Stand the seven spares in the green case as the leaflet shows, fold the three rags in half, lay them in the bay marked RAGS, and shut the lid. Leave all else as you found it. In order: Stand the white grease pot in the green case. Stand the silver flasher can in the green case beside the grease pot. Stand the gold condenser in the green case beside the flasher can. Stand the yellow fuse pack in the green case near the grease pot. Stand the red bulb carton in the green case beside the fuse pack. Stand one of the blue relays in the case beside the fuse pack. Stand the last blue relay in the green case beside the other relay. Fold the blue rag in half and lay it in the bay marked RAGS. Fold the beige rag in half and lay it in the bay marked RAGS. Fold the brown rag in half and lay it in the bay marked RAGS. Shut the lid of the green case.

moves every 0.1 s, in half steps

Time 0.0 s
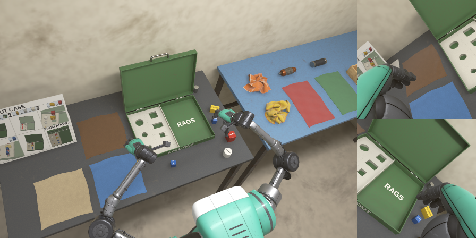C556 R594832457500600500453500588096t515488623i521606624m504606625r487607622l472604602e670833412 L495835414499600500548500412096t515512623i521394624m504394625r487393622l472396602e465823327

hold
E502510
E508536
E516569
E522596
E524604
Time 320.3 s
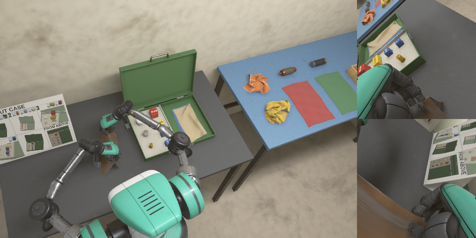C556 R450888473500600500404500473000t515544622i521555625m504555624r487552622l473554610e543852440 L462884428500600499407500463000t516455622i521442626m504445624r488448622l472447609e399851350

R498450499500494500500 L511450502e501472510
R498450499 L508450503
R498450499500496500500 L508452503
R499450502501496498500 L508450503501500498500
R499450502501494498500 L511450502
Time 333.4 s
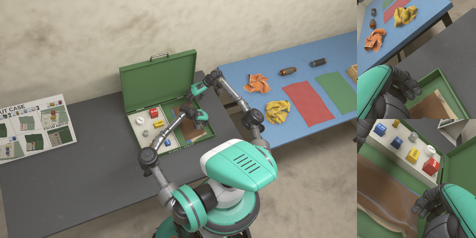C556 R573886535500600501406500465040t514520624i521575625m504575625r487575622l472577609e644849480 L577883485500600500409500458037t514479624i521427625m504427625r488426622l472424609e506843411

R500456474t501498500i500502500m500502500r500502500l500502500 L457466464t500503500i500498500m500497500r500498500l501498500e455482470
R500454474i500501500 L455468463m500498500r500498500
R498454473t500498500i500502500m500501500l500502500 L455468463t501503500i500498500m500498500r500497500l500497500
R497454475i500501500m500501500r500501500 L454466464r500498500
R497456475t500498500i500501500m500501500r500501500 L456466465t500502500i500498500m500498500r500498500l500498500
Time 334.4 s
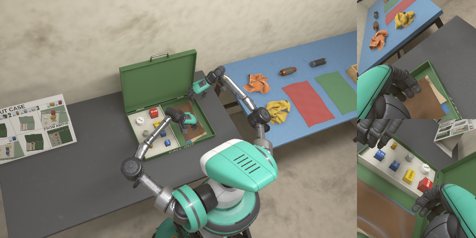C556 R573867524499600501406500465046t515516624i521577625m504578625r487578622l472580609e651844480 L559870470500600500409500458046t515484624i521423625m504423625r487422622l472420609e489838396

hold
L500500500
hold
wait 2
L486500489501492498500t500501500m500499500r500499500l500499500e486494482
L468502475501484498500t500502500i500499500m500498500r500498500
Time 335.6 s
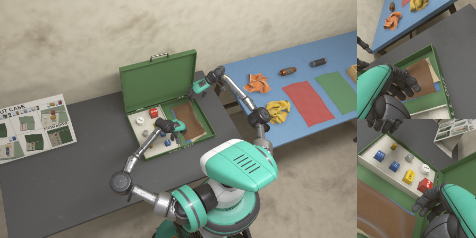C556 R573867524499600501406500465046t515516624i521578625m504578625r487578622l472580609e651844480 L543871459500600500423501437051t515486624i521420625m504420625r487420622l472417609e477838376

L438504452499470502500t500502500i500498500m500498500r500498500l500499500e475490416
L436504451500470500500t500501500
L437506449498470499500t500502500m500498500l500498500
L436506451498470499500t500501500r500499500
L438504452499470502500t500502500i500498500r500498500l500498500
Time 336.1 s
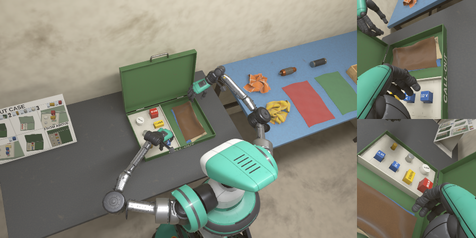C556 R573867524499600501406500465046t515516624i521578625m504578625r487578622l472580609e651844480 L527872446501600500442501418055t515488624i521419625m504418625r487418622l472415609e473837354

L438504452499470502500t500501500m500499500
L438504452500470500500t500502500m500498500
L436504451500470500500r500499500
L437504449499470502500i500499500r500499500l501499500
L436504451499470502500m500499500r500499500
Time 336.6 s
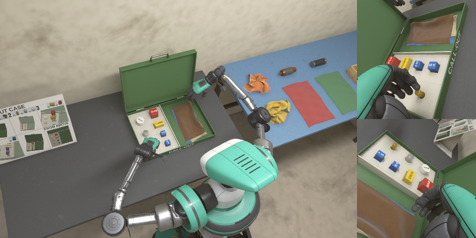C556 R573867524499600501406500465046t515516624i521578625m504578625r487578622l472580609e651844480 L511873434500600501466501406059t515490624i521417625m504416625r487416622l472414609e474836332

L438506452500472500500t500501500i500498500m500499500r500498500l500499500
L443504455498474499500m500499500r500499500l500499500
L452504460498476499500t500501500m500499500r500499500
L461502471500482500500
L475502480499488502500
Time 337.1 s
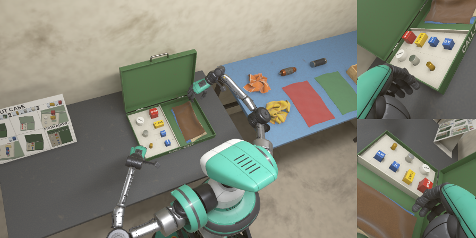C556 R573867524499600501406500465046t515516624i521578625m504578625r487578622l472580609e651844480 L498875424500600501488501401061t515491624i521415625m504415625r487414622l472412609e480834317

L487500490499494502500
hold
hold
L500500500
hold
B499505500
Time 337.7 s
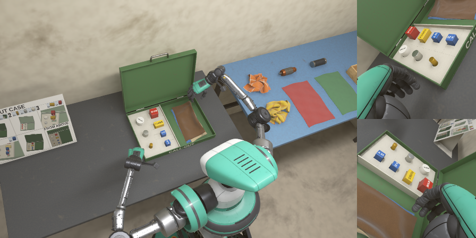C556 R573867524500600501406500465046t515516624i521578625m504578625r487578622l472580609e651844480 L496875422500600500490500400062t515491624i521415625m504415625r487414622l472412609e481834315

B497514500
B495525500
B493535500
B492543500
B490549500
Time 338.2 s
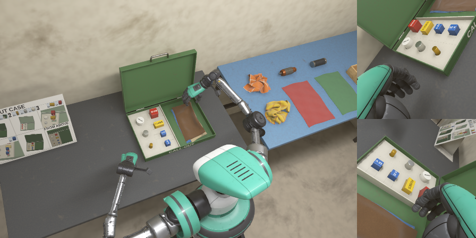C556 R563867515499600500406500465046t515516624i521578625m504578625r487578622l472580609e641844471 L487875413500600500490500400062t515491624i521415625m504415625r487414622l472412609e471834306

B490552500
B489553500
B490552500
B490549500
B492543500
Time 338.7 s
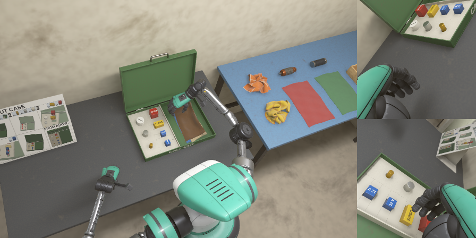C556 R543867496500600501406500465046t515516624i521578625m504578625r487578622l472580609e621844452 L466875395500600501490500400062t515491624i521415625m504415625r487414622l472412609e452834287

B493536500
B495527500
B496516500
hold
hold
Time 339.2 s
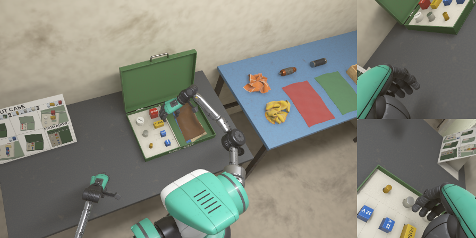C556 R534867487500600501406500465046t515516624i521578625m504578625r487578622l472580609e612844444 L457875386500600501490501400062t515491624i521415625m504415625r487414622l472412609e443834279

hold
hold
hold
hold
hold
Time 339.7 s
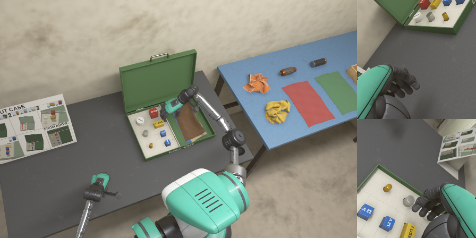C556 R534867488500600501406500465046t515516624i521578625m504578625r487578622l472580609e613844444 L458875386500600500490500400062t515491624i521415625m504415625r487414622l472412609e443834279

hold
hold
R500494500 L500494500
R499482497e499484497 L499484497e501486498
R499470497e499470494 L501472498e502470497
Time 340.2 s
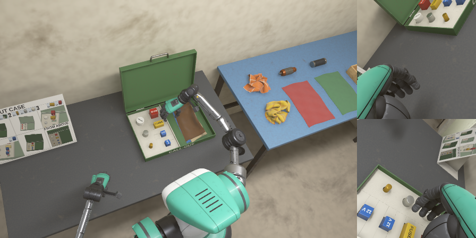C556 R534866488500600500406500465046t515516624i521578625m504578625r487578622l472580609e613843444 L458874386500600500490500400062t515491624i521415625m504415625r487414622l472412609e443834279

R501458498502500501500e496454491 L501460498502500501500e502456497
R504452498e495450490 L504452498e501454498
R503442499e494442491 L501442498e502452501
R500442500e491442492 L500442500e501454503
R497450501e493446493 L497450501e501458503
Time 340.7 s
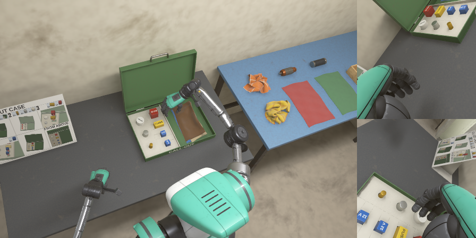C556 R535852488499600501406500465046t515516624i521578625m504578625r487578622l472580609e611830442 L458860386499600501490501400062t515491624i521415625m504415625r487414622l472412609e443822279

R498460499e494454494 L500460500e502462501
R500464500e495458492 L500464500e500464500
R502462501e495458492 L500462500e502464501
R502462501e494456494 L500462500e502466501
R500466500e494460494 L500466500e502466501
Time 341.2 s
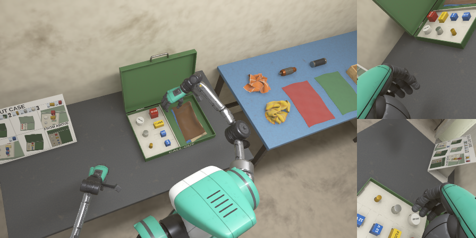C556 R535842488499600501406500465046t515516624i521578625m504578625r487578622l472580609e610818440 L458850386499600501490501400062t515491624i521415625m504415625r487414622l472412609e444813279

R500464500e494458494 L500462500e502464501
R500458500e494454494 L500458500e502460501
R500456500e496450495 L500456500e502458501
R500460500e496452495 L500458500e501460503
R500462500e496454495 L500460500e501462503
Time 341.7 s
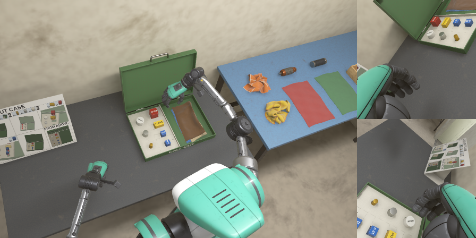C556 R535832488499600501406500465046t515516624i521578625m504578625r487578622l472580609e609807439 L458840386499600501490501400062t515491624i521415625m504415625r487414622l472412609e444803279

R500458500e496452495 L500460500498500499500e502460501
R500454500e495448497 L500454500e501456503
R500454500e495448497 L500454500e502454501
R500462500e497452498 L500462500e501456498
R500474500498500499500e499462497 L500474500e501466498
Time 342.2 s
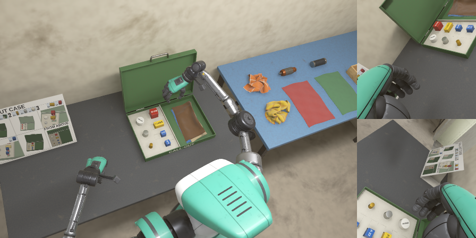C556 R535821488499600501406500465046t515516624i521578625m504578625r487578622l472580609e608794438 L458829386500600500490500400062t515491624i521415625m504415625r487414622l472412609e444792279

R500486500e498478499 L500486500e503482499
R500498500
hold
hold
hold
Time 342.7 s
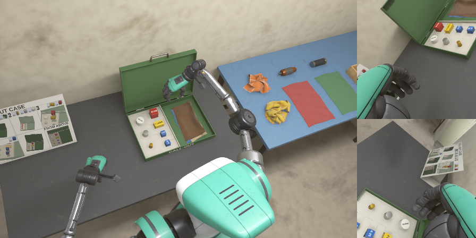C556 R534820488500600500406500465046t515516624i521578625m504578625r487578622l472580609e607792438 L458828387500600500490500400062t515491624i521415625m504415625r487414622l472412609e444790279

hold
B503500500
B510499500
B518497500
B523496500
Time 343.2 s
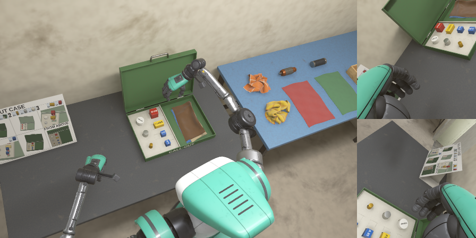C556 R534819490499600501406500465046t515516624i521578625m504578625r487578622l472580609e606791441 L457827388500600501490501400062t515491624i521415625m504415625r487414622l472412609e443790282

B523497500
B516498500
hold
hold
hold
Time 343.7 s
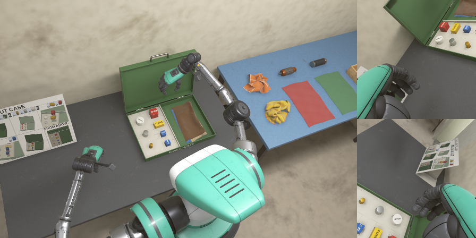C556 R530820498500600500406500465046t515516624i521578625m504578625r487578622l472580609e603791447 L453828397500600500490500400062t515491624i521415625m504415625r487414622l472412609e440790289

hold
hold
hold
hold
hold
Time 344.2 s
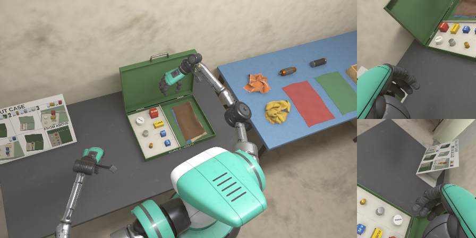C556 R530820498500600500406500465046t515516624i521578625m504578625r487578622l472580609e603791447 L454828396500600500490500400062t515491624i521415625m504415625r487414622l472412609e440790288

hold
hold
R501498498
R496500502501500503500
R488498504500500507500
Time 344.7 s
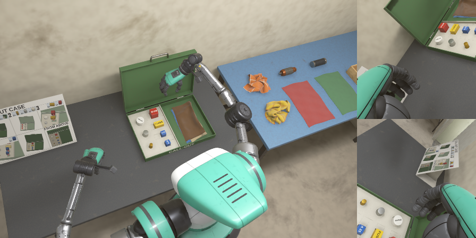C556 R530820497499600501406499465046t515516624i521578625m504578625r487578622l472580609e603792447 L454827395500600501490501400062t515491624i521415625m504415625r487414622l472412609e440790288

R475494503503498514500
R461486502507498523500e503502499
R448480501509500531500e507502500
R440470502511502540500e510508499
R431462504511502547500e509514496
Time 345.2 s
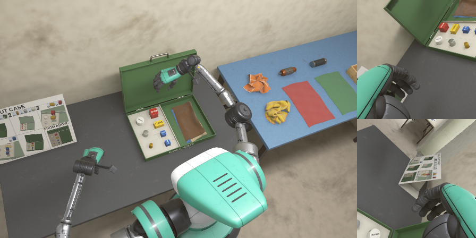C556 R519816498478597506409481464046t515516624i521578625m504578625r487578622l472580609e604793447 L454827396500600500490500400062t515491624i521415625m504415625r487414622l472412609e440790288

R428450509513506555500e509514501
R427440516512510560500e508516498
R432430519511516561500e511514497 L500500500
R439422523511522561500e511514497
R452418531509530562500e514518497
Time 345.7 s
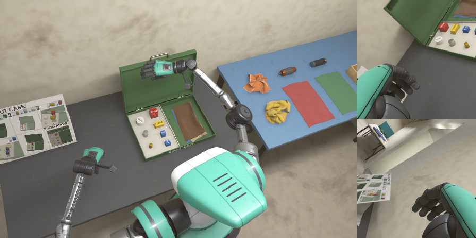C556 R499799503435573521424443469046t515516624i521578625m504578625r487578622l472580609e606796446 L454827396500600500490500400062t515491624i521415625m504415625r487414622l472412609e440790288

R467420541504536559500e512522496
R484426552499544554500e512520496
R501438559495548549500e512520496
R516456564491552541500e515516495
R532480567484554533500
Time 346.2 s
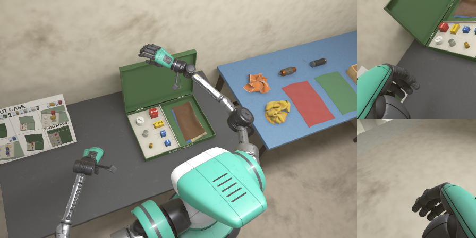C556 R496781517423541548450414494046t515516624i521578625m504578625r487578622l472580609e609800446 L454827396500600500490500400062t515491624i521415625m504415625r487414622l472412609e440790288

R540498565480556525500
R546518559476554516500e510518495
R548536551472552506500e510514495
R550552541469546500500e509512496
R548560530470542495500e509512496
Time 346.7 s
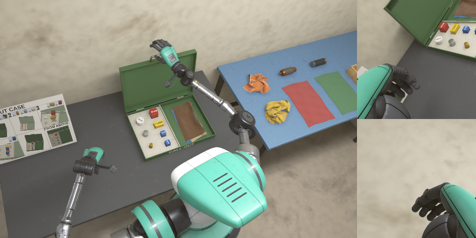C556 R507785531443544569465411529046t515516624i521578625m504578625r487578622l472580609e612804444 L454827396500600500490500400062t515491624i521415625m504415625r487414622l472412609e440790288

R545562519469536493500e507510497
R540562508471530489500e507510497
R536554503474524489500e507506497
R529550499479518489500e504506498
R521536497484512492500
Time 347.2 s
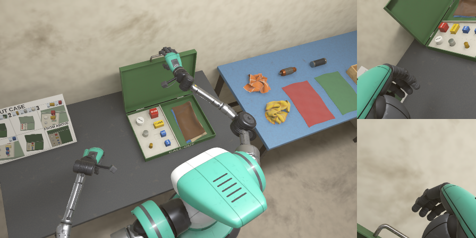C556 R519802534467566567471425560046t515516624i521578625m504578625r487578622l472580609e613806444 L454827396500600500490500400062t515491624i521415625m504415625r487414622l472412609e440790288

R515524495488508493500
R508514498
hold
hold
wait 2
R497502505t500501500r500499500l500499500
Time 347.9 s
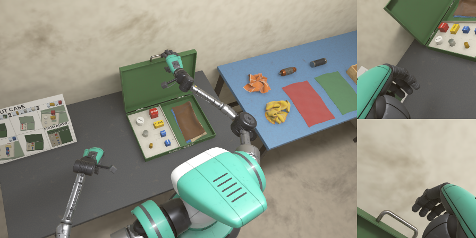C556 R521806534471571565471429565046t515516624i521578625m504578625r487578622l472580609e614806443 L454827396500600500490500400062t515491624i521415625m504415625r487414622l472412609e440790288

R493506512t500505500i500497500m500498500r500496500l500496500
R490510520500502500500t500502500i500498500r500498500l500499500
R490510524t500502500r500495500l500495500
R489512526t500506499i500496499m500498499r500497500
R489512526t500504500i500495500m500495500r500495500
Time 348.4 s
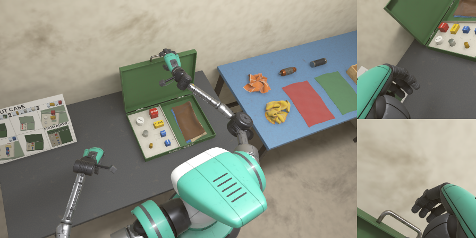C556 R518808538472571565472429565040t515521624i521575625m504576625r487573622l472575609e609807444 L454827396500600500490500400062t515491624i521415625m504415625r487414622l472412609e440790288

R490512524t500504500l501497500
R490512524t500503500i500496500m500496500r500495500l501495500
R489512526t500503500i500495500m500495500r500497500
R489512526t500501500i500499500m500499500r500497500l500497500
R490510524t500506499i500497500m500498500
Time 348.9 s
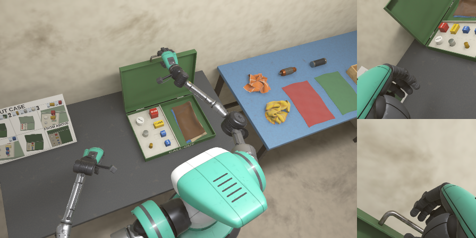C556 R515812545472571565472429565028t515526624i521568625m504569625r487567622l473569609e602806444 L454827396500600500490500400062t515491624i521415625m504415625r487414622l472412609e440790288

R491510522t500502500m500497500
R490508520t500502500m500498500
R493508519t500499501m500498500
R491506518t500502500i500499500
R493506519t500499500i500500501
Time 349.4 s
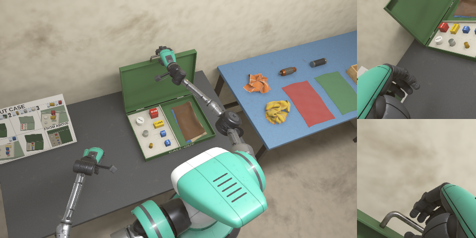C556 R513814550472571565472429565022t515528624i521565625m504566625r487566622l473569609e595805444 L454827396500600500490500400062t515491624i521415625m504415625r487414622l472412609e440790288

R492506516t500499500i500501500
R493506515
R495502511
R497502508
hold
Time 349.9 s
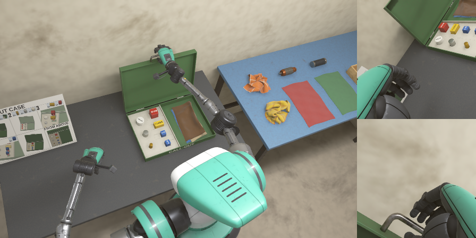C556 R512815554472571565472429565023t515528624i521566625m504566625r487566622l473569609e589804444 L454827396500600500490500400062t515491624i521415625m504415625r487414622l472412609e440790288

Ri500499500
hold
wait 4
R501500503
hold
R500498500
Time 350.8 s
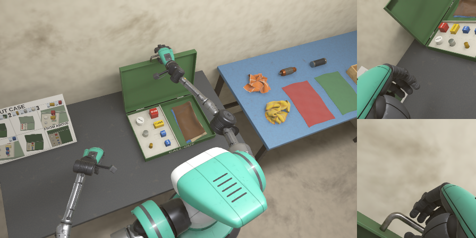C556 R512816554472571565472429565023t515528624i521565625m504566625r487566622l473569609e589803444 L454827396500600500490500400062t515491624i521415625m504415625r487414622l472412609e440790288

hold
Rt500502500i500498500m500497500r500497500l500497500
Rt500505500i500496500m500495500r500495500l500495500
Ri500496500l500495500
R500500500t500502500i500499500m500499500
